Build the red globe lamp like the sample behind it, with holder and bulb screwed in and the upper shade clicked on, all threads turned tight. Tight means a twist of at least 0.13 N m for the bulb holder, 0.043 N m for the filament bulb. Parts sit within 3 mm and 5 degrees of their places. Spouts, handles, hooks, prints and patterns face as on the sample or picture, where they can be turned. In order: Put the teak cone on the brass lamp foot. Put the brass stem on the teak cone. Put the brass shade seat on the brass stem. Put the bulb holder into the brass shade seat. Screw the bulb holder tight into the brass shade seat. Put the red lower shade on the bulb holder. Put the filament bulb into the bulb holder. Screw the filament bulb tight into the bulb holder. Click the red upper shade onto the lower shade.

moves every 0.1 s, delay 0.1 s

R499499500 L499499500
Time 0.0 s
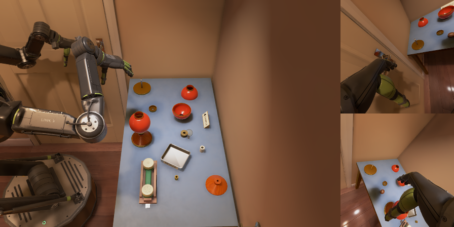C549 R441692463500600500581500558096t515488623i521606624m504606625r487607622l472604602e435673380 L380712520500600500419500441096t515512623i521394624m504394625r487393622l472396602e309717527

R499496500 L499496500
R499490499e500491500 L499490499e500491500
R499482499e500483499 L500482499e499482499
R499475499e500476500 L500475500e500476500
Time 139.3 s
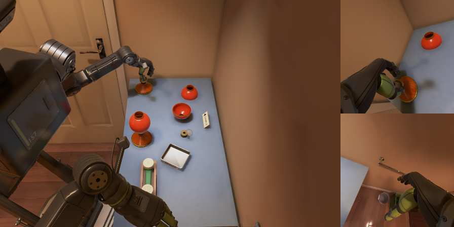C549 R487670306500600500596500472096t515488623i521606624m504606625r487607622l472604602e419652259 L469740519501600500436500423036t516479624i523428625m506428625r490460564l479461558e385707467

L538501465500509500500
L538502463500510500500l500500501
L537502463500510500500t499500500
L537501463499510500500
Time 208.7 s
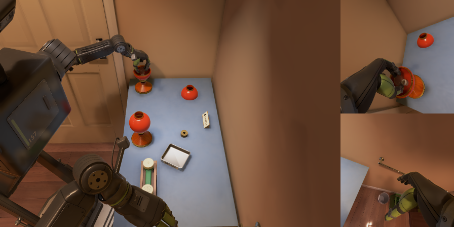C549 R487670306500600500596500472096t515488623i521606624m504606625r487607622l472604602e419652259 L461733527500600499421500439027t515474624i524432625m506431625r490460560l479460554e372690482

L499499499500501500500
L499499499500503500500
L499499499500505500500r499499499l500499499
L499499499500506500500
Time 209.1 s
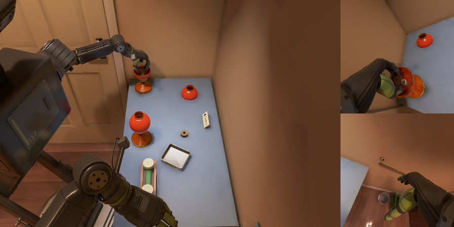C549 R487670306500600500596500472096t515488623i521606624m504606625r487607622l472604602e419652259 L461733527500600499419500441027t515473624i524432625m506431625r491459557l479460552e372689482

L499499499500507500500
L499499499500507500500r500499499l500499499
L499499499500506500500
L500499499500498500500
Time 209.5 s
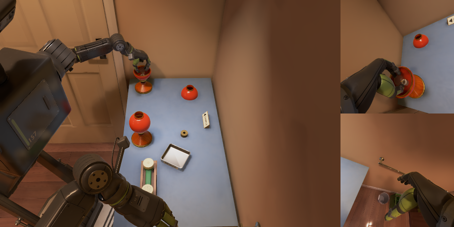C549 R487670306500600500596500472096t515488623i521606624m504606625r487607622l472604602e419652259 L461732527500600500414500449027t517473624i524431625m506431625r490458557l478458551e371687484

Lt497485496i499509498m500508498r500499499
hold
L499499499
hold
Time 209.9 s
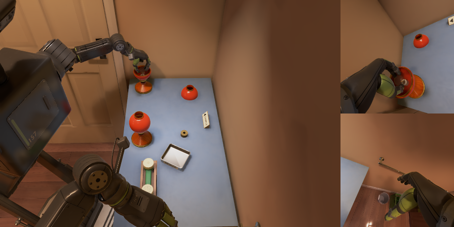C549 R487670306500600500596500472096t515488623i521606624m504606625r487607622l472604602e419652259 L461732527500600500415500447026t516473624i524432625m506431625r490457555l478458551e371688484

Lt499490498i499505499m500505498
L499500499t500499500i500501500m500501500
Lt500502500i500498500m500498500
L499499499t500504500i500496500m500496500
L499496499t499509500i500492500m500492500r500501502l500501501
L500490499t499521500i500478500m500479500r500503503
L502485499t499521500m500479500r500501505l500501504
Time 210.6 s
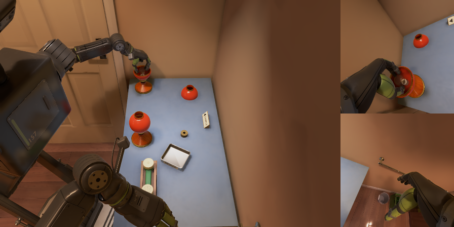C549 R487670306500600500596500472096t515488623i521606624m504606625r487607622l472604602e419652259 L461732527500600499415499447039t516480624i524425625m506425625r490458556l478458551e371687484

L504484498i500487500m500486500r500501504l501502506
L511486495r500500507
L525490491500499500500l500500503
L539495488500498500500r500500504l500500502
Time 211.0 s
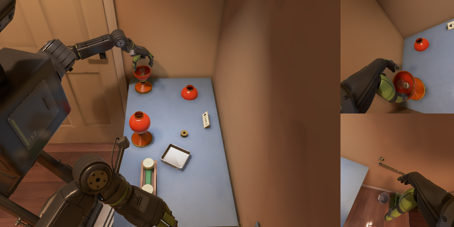C549 R487670306500600500596500472096t515488623i521606624m504606625r487607622l472604602e419652259 L465726525500600499415499447075t515498624i524408625m506408625r490460563l478460557e372686486

L548502488500497500500r500500502l500500502
L553509488501497500500
L552516491501497500500
L551520493500497499500
